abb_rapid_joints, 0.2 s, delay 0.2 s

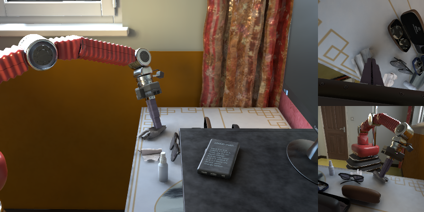R joints -80 69 39 -28 73 11, 281 749 788, 45 -7 -89, 87 -20 45, 2. Camera 1230 -202 1441, -65 65 -39, 71 70 -1
MoveAbsJ [-79.7,69.4,39.2,-28.1,72.9,11.2], vmax, fine, tool0;
g_MoveTo 1.7;

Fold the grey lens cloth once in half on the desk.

MoveAbsJ [-81.2,71.8,37.6,-31.7,74.1,13.5], vmax, fine, tool0;
g_MoveTo 0.0;
